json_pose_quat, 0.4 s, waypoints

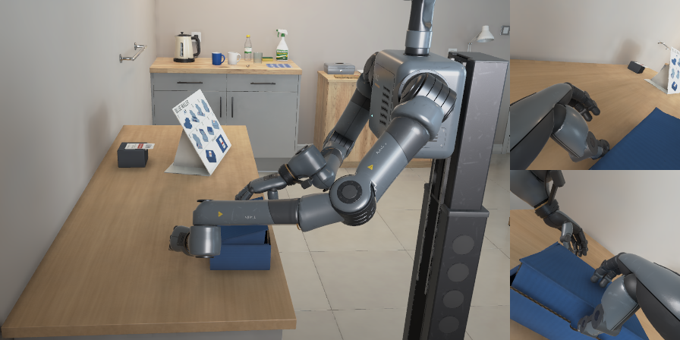R 462 31 904, 24 1 -97, 97 1 24, 63, tips 16 6 123, 27 83 125, 6 86 124, -16 83 121. L 621 105 859, -27 -77 -57, -94 34 -1, 44, tips 17 -17 124, 26 -77 124, 6 -77 125, -15 -78 121. Base. Camera 482 1375 1519, -1 -94 -34, -100 0 3
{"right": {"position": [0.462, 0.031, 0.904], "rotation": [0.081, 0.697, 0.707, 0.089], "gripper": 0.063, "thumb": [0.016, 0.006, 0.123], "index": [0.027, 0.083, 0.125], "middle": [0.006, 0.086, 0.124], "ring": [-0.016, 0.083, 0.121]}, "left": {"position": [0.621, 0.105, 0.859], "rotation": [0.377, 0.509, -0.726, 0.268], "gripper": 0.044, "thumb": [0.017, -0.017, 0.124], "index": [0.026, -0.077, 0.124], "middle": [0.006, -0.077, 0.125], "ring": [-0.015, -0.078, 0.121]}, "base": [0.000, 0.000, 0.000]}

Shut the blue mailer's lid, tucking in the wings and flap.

{"right": {"position": [0.460, 0.032, 0.901], "rotation": [0.065, 0.699, 0.709, 0.074], "gripper": 0.046, "thumb": [0.019, 0.019, 0.123], "index": [0.027, 0.084, 0.125], "middle": [0.006, 0.081, 0.125]}, "left": {"position": [0.621, 0.104, 0.858], "rotation": [0.377, 0.510, -0.725, 0.269], "gripper": 0.048, "thumb": [0.018, -0.014, 0.124], "middle": [0.006, -0.078, 0.125], "ring": [-0.016, -0.078, 0.121]}}
